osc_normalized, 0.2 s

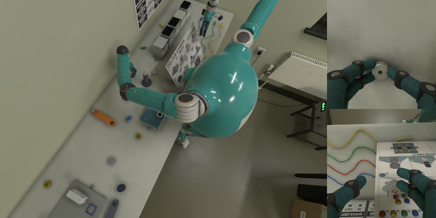R 300 -355 241, -1 0 -100, -25 97 1, 49, tips 0 -34 145, 12 33 147, -12 32 147. L 578 132 17, 0 0 -100, 88 47 0, 17, tips 0 17 143, 12 -17 146, -12 -17 145. Base. Camera -37 504 969, 23 -31 -92, -77 -64 2

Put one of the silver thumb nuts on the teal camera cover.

[0.000, 0.000, 0.000, 0.000, 0.000, 0.000, 0.21, 0.000, 0.000, 0.000, 0.000, 0.000, 0.000, 0.000, 0.000, 0.000, 0.000, 0.000, 0.000, 0.000, 0.000, 0.000, 0.97, 0.000, 0.001, 0.006, 0.000, 0.000, 0.000, 0.000, 0.000, 0.000, 0.000, 0.000, 0.000]
